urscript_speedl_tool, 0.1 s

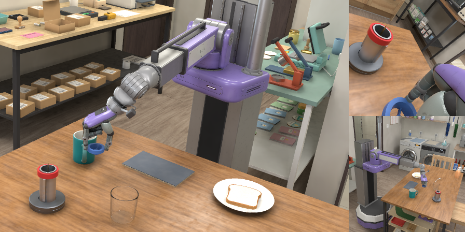R -163 735 1408, 1 100 2, -98 1 -19, 26, tips 15 12 123, 15 74 123, 7 33 71, -8 29 65, -17 31 56. Base. Camera 868, 5 39 92, 99 -12 0

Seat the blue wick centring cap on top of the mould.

speedl(in_tool([0.111, 0.210, -0.073, 0.00, -0.02, -1.05]), a=5)
rq_move(225)
set_thumb([0.000, 0.000, 0.000])
set_index([0.000, 0.000, 0.000])
set_middle([0.000, 0.000, 0.000])
set_ring([0.000, 0.000, 0.000])
set_little([0.000, 0.000, 0.000])
set_base([0.000, 0.000, 0.00])
